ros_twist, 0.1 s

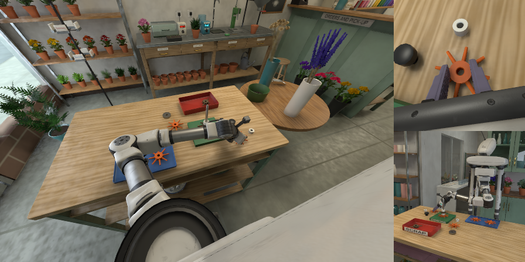R 576 -398 25, 22 -67 -71, -95 -32 0, 34. Base. Camera 243 -28 561, 62 -24 -75, -36 -93 0

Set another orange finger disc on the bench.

twist: {linear: {x: 0.000, y: -0.001, z: -0.003}, angular: {x: 0.00, y: 0.00, z: 0.00}}
gripper: {position: 0.024}
cmd_vel: {linear: {x: 0.000, y: 0.000}, angular: {z: 0.00}}
